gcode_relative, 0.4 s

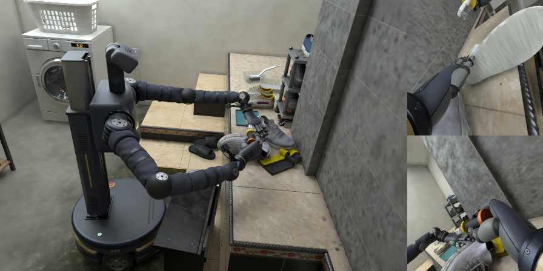R 647 -197 856, 20 98 -5, 87 -16 47, 14, tips 16 31 124, 25 61 126, 3 59 125, -10 43 56, -22 41 51. L 720 36 710, 6 -19 -98, -32 93 -20, 29, tips 54 -104 74, 27 -145 95, 4 -153 102, -18 -145 97, -40 -123 85. Base. Camera 270 -1307 1564, 12 84 -53, 99 -11 6

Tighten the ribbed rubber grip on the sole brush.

T1 G91 G1 X35.9 Y27.1 Z-48.6 A1.1 B5.1 C2.3 S0.0
T1 M100 (thumb) -0.9 -0.5 0.2
T1 M100 (index) -0.6 -0.9 -1.1
T2 G91 G1 X0.0 Y-0.1 Z-1.6 A0.0 B0.0 C0.0 S27.7
T2 M100 (thumb) 3.7 0.6 -0.2
T2 M100 (index) 0.2 2.3 3.2
